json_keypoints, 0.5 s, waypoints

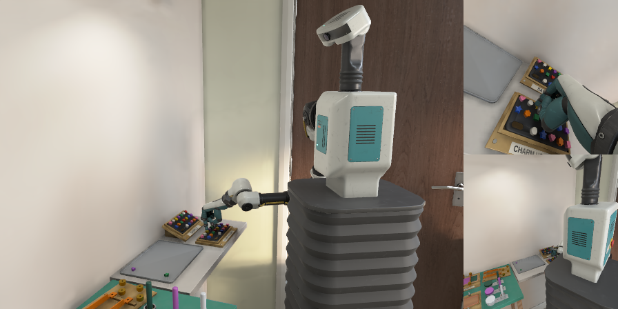R 401 -367 870, 21 -1 -98, 86 -47 19, 0, tips 21 44 80, 17 49 125, 6 44 75, -10 40 66, -22 39 59. Base. Camera 451 1014 1445, -11 -98 -19, -99 11 0
{"arm": {"points": [375.7, -365.8, 987.0, 391.9, -362.6, 867.8, 409.1, -372.1, 871.5], "thumb": [20.8, 44.3, 80.1], "index": [17.2, 48.5, 124.6], "middle": [5.8, 43.9, 74.7], "ring": [-9.8, 40.5, 66.4], "little": [-22.4, 38.8, 59.4]}, "base": [0.0, 0.0, 0.000]}

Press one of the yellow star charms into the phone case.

{"arm": {"points": [370.4, -376.3, 982.6, 386.8, -373.1, 863.4, 403.9, -382.6, 867.1], "thumb": [20.7, 44.4, 79.9], "index": [17.3, 48.2, 124.7], "middle": [5.8, 43.6, 75.3], "ring": [-9.9, 39.8, 66.6], "little": [-22.3, 38.9, 59.4]}, "base": [0.0, 0.1, 0.000]}
